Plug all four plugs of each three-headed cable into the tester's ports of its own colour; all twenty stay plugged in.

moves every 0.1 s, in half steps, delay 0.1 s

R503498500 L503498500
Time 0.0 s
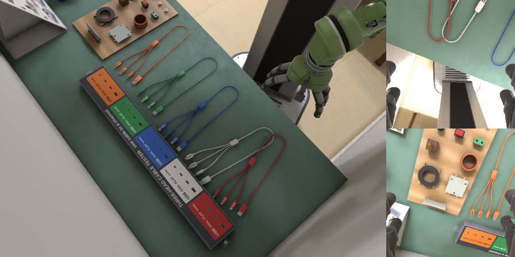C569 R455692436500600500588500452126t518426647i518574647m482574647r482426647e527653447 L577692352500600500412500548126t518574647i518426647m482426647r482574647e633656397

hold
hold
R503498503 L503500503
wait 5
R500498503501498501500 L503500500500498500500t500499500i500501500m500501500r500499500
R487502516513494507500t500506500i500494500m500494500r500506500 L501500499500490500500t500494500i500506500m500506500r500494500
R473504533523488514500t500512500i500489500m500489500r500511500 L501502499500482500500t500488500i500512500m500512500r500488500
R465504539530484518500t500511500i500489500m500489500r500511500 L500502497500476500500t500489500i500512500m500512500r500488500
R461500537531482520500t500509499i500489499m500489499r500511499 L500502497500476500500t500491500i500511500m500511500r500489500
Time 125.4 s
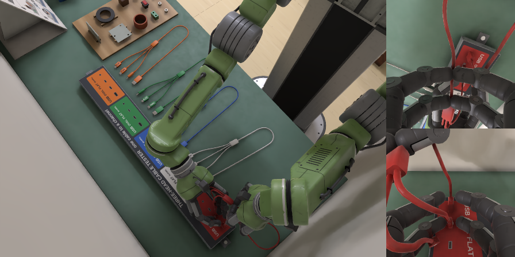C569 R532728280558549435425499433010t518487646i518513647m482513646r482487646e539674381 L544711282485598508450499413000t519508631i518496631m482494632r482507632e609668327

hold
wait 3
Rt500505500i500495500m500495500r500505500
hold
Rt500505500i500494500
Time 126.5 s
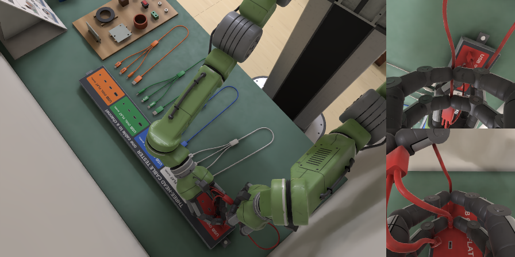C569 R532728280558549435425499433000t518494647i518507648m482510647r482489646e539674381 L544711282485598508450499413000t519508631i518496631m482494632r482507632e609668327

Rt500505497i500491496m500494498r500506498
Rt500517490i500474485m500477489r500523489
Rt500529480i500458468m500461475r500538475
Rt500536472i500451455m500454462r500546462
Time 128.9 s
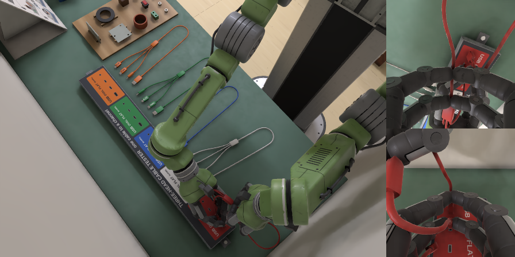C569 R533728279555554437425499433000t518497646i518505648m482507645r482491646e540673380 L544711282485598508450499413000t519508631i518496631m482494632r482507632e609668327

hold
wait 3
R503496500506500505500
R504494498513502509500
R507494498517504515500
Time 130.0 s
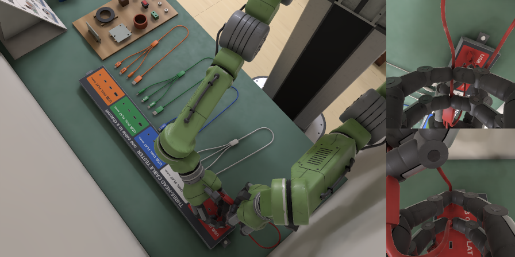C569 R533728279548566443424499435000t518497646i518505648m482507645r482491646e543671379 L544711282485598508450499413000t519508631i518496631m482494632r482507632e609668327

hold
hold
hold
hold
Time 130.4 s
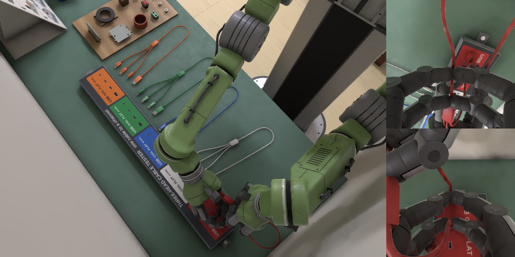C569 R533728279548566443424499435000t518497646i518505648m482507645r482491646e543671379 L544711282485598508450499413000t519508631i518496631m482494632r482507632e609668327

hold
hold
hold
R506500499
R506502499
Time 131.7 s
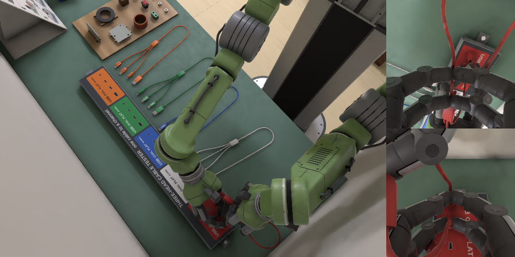C569 R533729279548566443424499435000t519497646i518505648m482507645r482491645e542671379 L544711282485598508450499413000t519508631i518496631m482494632r482507632e609668327

Lt500488492i500517488m500518487r500483488
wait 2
R504510501
R506512502
R506514502
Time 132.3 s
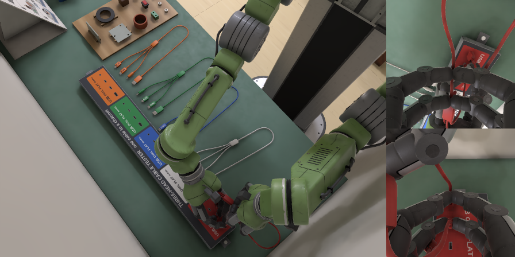C569 R533729279548566443424499435000t519497646i518505648m482507645r482491645e542671379 L544711282485598508450499413000t519508631i518496631m482494632r482507632e609668327

R506516502
R506518502
hold
hold
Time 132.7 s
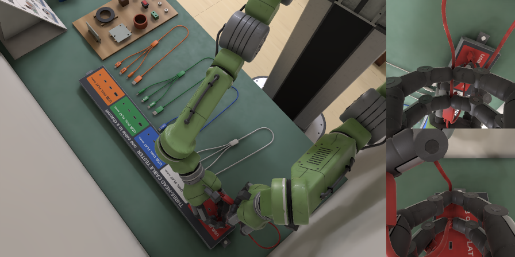C569 R533729279548566442424499435000t519497646i518505648m482507645r482491645e542671379 L544711282485598508450499413000t519508631i518496631m482494632r482507632e609668327

hold
hold
hold
hold
hold
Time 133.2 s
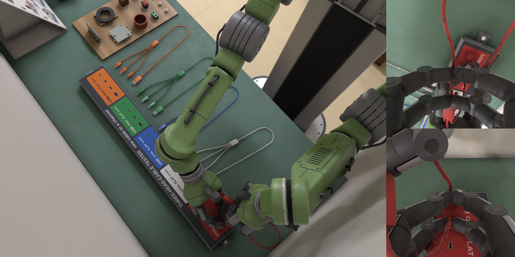C569 R533729279548566442424499435000t519497646i518505648m482507645r482491645e542671379 L544711282485598508450499413000t519508631i518496631m482494632r482507632e609668327

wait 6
R507516500
hold
R509518502
R509520502
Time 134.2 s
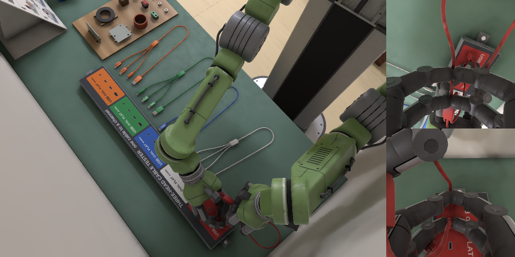C569 R533729279548566442424499435000t519497646i518505648m482507645r482491645e542671379 L544711282485599508450499413000t519508631i518496631m482494632r482507632e609668327

R509522502
R509524502
hold
hold
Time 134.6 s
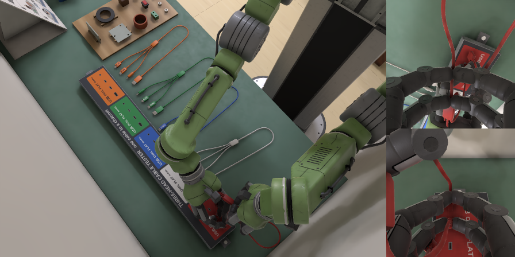C569 R533730279548566442424498435000t519497646i518505648m482507645r482491645e542672379 L544711283485599508450499413000t519508631i518496631m482494632r482507632e609668327

hold
hold
hold
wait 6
R510524500
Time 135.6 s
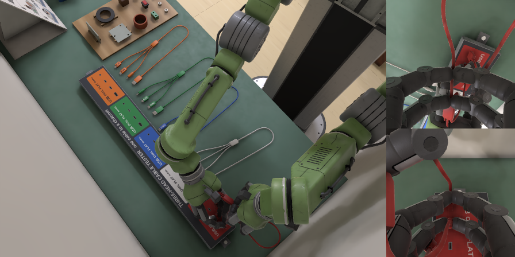C569 R533730279548566442424498435000t519497646i518505648m482507645r482491645e542672379 L544711282485599508450499413000t519508631i518496631m482494632r482507632e609668327

hold
R511524498
R511524498 Lt500486490i500520485m500521484r500480484
R512524497 Lt500484488i500522482m500524481r500477481
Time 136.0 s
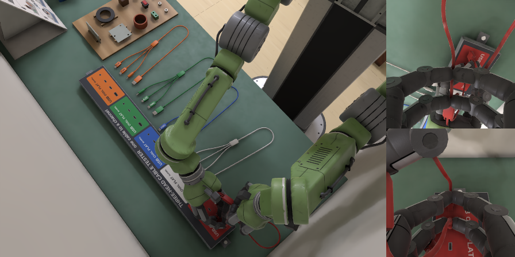C569 R533730278548566442424498435000t519497645i518506648m482507645r482491645e542672378 L544711283485599508450499413000t519508631i518496631m482494632r482507632e609668327

Lt500482486i500525478m500526478r500474478
R511526498 Lt500480484i500527475m500528475r500472475
R510526500 Lt500479482i500529472m500530472r500470472
Lt500478481i500530470m500532470r500469470
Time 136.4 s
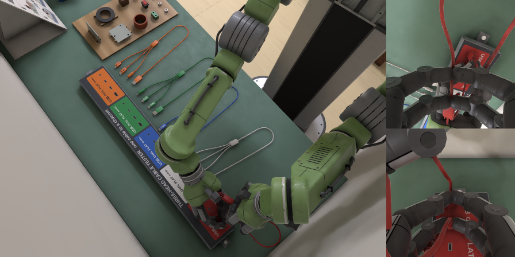C569 R533730278548565442424498435000t519497645i518506648m482507645r482491645e542672378 L544711283485599508450499413000t519508631i518496631m482494631r482507632e609668327

Lr500469471
Li500530471
Lm500531471
hold
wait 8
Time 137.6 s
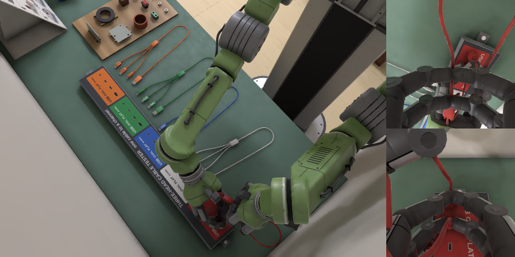C569 R533730278548565442424498435000t519497645i518506648m482507645r482491645e542672378 L544711283485599508450499413000t519508631i518496631m482495631r482507632e609668327

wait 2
R510518500
R507510500
R506506499
R506502499
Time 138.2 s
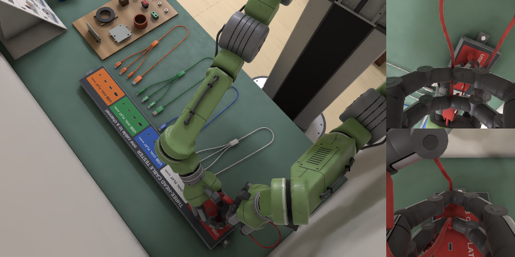C569 R533730278548566442424499435000t519497645i518506648m482507645r482491646e542672379 L544711282485599508450499413000t519508631i518496631m482495631r482507632e609668327

Lt500481485i500527476m500528476r500472476
Lt500484489i500523482m500524482r500477482
Lt500488492i500518487m500519487r500482487
Li500517488m500518488r500483488
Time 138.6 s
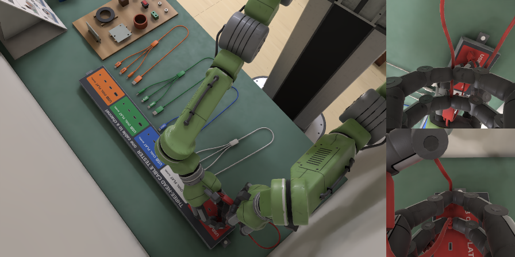C569 R533730278548566443424499435000t519497645i518506648m482507645r482491646e542672379 L544711282485599508450499413000t519508631i518496631m482494632r482507632e609668327

Rt499528481i500455463m500461471r500540471 Lm500518487r500482487
Rt499496498i500490493m500497496r500504495 Lt500486490i500520485m500521484r500479484
Rt500479502i500510500m500509499r500491499 Lt500484488i500522482m500523481r500477481
Rt500478502i500514502 Lt500488492i500517488m500518487r500482487
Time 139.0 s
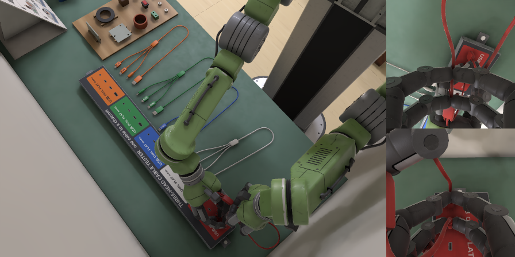C569 R533730278548566443424499435000t518491645i518505646m482509644r482489644e542672379 L544711282485599508450499413000t519508631i518496631m482494632r482507632e609668327

Rt500475502i500518504m500509498r500491498 Lt500487490i500519485m500520485r500480485
Rt500474500i500519504m500513501r500487500 Lt500485489i500522483m500523482r500477482
Rt500480499i500517502m500514502r500488502 Lt500482487i500525480m500526479r500474479
Ri500516501m500511503r500491503 Lt500481484i500527476m500528475r500472475
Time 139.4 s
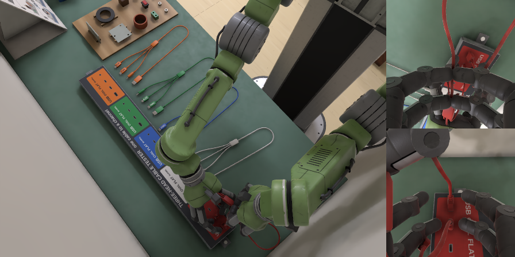C569 R534730278549566443424499435052t518459647i518526650m482522644r482476644e543672379 L544711282485598508450499413000t519508631i518496631m482495632r482507632e609668327

Ri500515499r500496502 Lt500479482i500529472m500530472r500470472
Ri500515499m500502501 Lt500478481i500531470m500532470r500468470
Ri500515498
Ri500515497 Lr500469470
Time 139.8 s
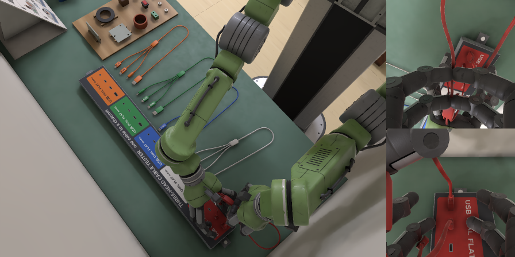C569 R534731278549566443424499435073t518454647i518544650m482528646r482472646e543672379 L544711282485598508450499413000t519508631i518496631m482495631r482507632e609668327

Ri500514497
hold
hold
hold
